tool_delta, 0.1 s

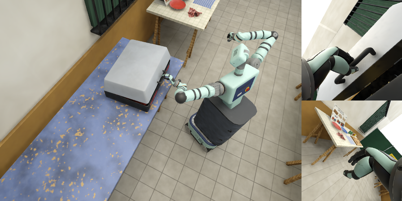R 811 1268 1465, 0 97 25, 0 -25 97, 26, tips 13 20 104, 18 58 105, 4 59 105. L 159 1350 1049, -89 28 37, 26 96 -11, 5, tips 13 -30 104, 18 -48 105, 4 -49 105. Base. Camera 1536, 3 86 51, 100 -4 0

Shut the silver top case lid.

R499500500500500500500 L500517500500500500495t500495499i500500500m500500500 B500500500
